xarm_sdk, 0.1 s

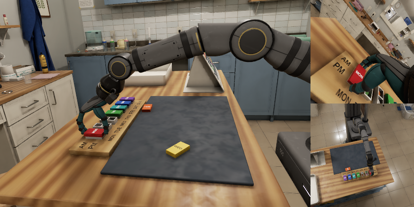R 712 -14 39, 1 -1 -100, 100 -5 1, 57, tips 13 3 104, 20 73 106, 6 73 106. Base. Camera 418 549 332, 17 -92 -34, -99 -16 -6
arm.set_servo_cartesian([711.8, -13.8, 39.0, 179.7, 0.4, 87.2])
arm.set_gripper_position(604)
arm.move_thumb(12.9, 3.2, 104.5)
arm.move_index(20.2, 73.0, 105.7)
arm.move_middle(5.5, 73.1, 105.6)
base.move(0.0, 0.0, 0.0)

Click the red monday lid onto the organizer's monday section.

arm.set_servo_cartesian([712.5, -14.1, 39.5, 179.7, 0.4, 87.2])
arm.set_gripper_position(667)
arm.move_thumb(12.9, 0.2, 104.5)
arm.move_index(20.2, 78.0, 105.7)
arm.move_middle(5.5, 78.1, 105.6)
